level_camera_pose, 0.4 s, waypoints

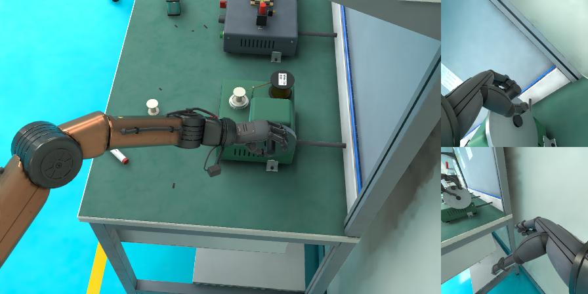R 151 985 183, -35 57 74, 89 -5 46, 81, tips 13 -10 103, 18 89 104, 3 90 105, -11 90 102. L 134 906 588, 59 80 2, -79 59 -15, 31, tips 13 -17 104, 18 -60 105, 3 -61 105, -10 -60 102. Camera 1076, 1 84 55, 100 -1 0
R538746296465557574589495546081t500500500i500500500m500500500r500500500 L533726397559580502421559485031t500500500i500500500m500500500r500500500

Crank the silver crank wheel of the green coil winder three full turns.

L537731397559580502421559485020t500496500i500508500m500506500r500508500
